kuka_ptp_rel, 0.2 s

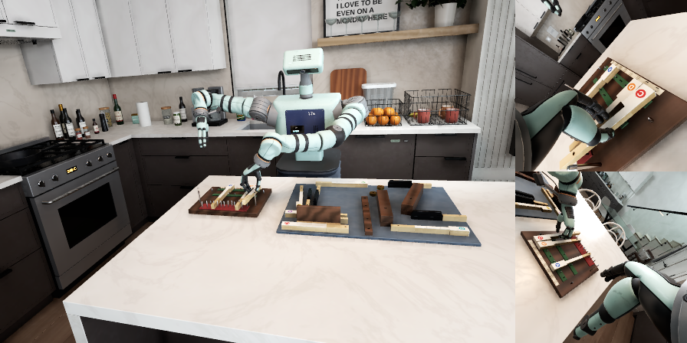R joints 135 119 -118 122 116 -70 33, 408 -393 1121, 0 0 -100, 97 25 0, 81, tips 13 -10 103, 20 89 104, 5 90 105. L joints 85 5 -49 45 105 -81 -16, 548 -144 970, 2 5 -100, -6 100 4, 16, tips 13 -25 104, 19 -52 105, 5 -55 105. Torso joints 261. Base. Camera 1674 245 1450, -90 -29 -33, -28 96 -8

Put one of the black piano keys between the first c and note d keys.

R: PTP_REL {A1 0.04, A2 -0.09, A3 0.09, A4 0.18, A5 -0.09, A6 -0.10, A7 0.34}
L: PTP_REL {A1 -3.11, A2 6.79, A3 0.50, A4 10.45, A5 1.27, A6 -2.75, A7 4.02}
L: GRIP(15.9)
L: SET_index({index_x 0.0, index_y -1.9, index_z 0.0})
